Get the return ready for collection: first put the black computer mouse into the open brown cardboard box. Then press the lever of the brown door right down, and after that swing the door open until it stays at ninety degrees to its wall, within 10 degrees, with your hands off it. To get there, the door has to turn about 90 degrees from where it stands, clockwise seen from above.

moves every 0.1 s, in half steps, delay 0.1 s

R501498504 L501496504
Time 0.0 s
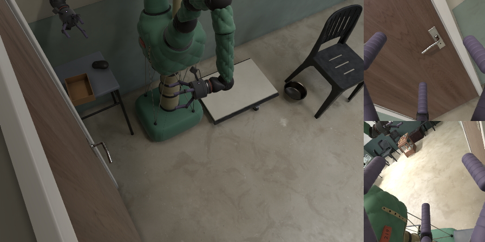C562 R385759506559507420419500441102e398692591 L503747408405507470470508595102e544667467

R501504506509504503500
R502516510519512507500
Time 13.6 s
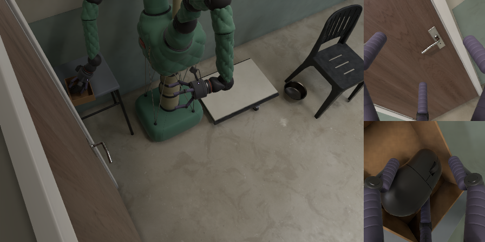C562 R358858491442578475429437468072e402733547 L503746408405507470470508595102e543667467

R503534504
R500520502
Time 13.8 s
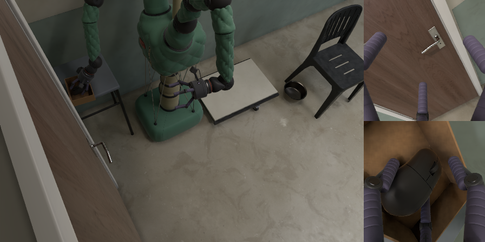C562 R358862491442578475429437469072e402737547 L503746408405507470470508595102e543667467

hold
hold
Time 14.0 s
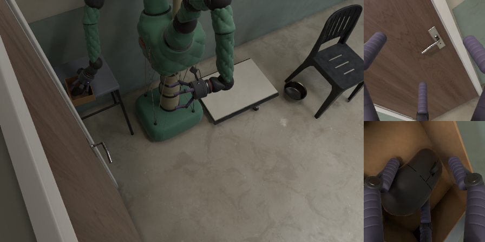C562 R358864491442577474429437469073e402739547 L503746408405507470470508595102e543667467

hold
hold
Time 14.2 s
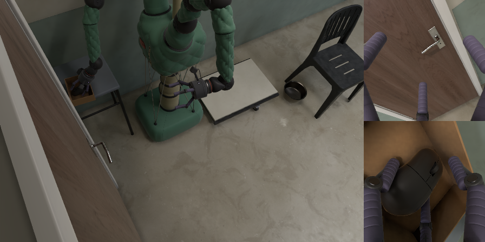C562 R358864491442577474429437469072e402740547 L503746408405507470470508595102e543667467

R503498504500500498511 L500496502500500500469
hold
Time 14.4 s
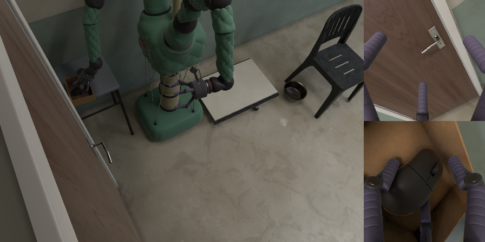C562 R358864491442577474429437469072e402740547 L503746408405507470470508595102e543667467

hold
hold
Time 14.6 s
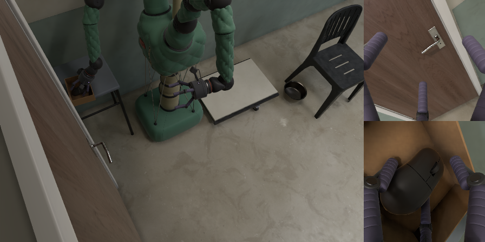C562 R358864491443578474429437469082e402740547 L503746408405507470470508595096e543667467

hold
hold
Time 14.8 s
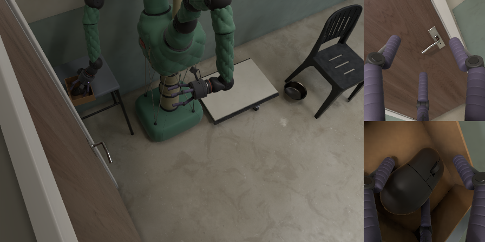C562 R358864491443578474429437469084e402740547 L503746408405507470470508595071e543667467

R500490502 L489504496504498499500
R500476502 L466520480513492494500
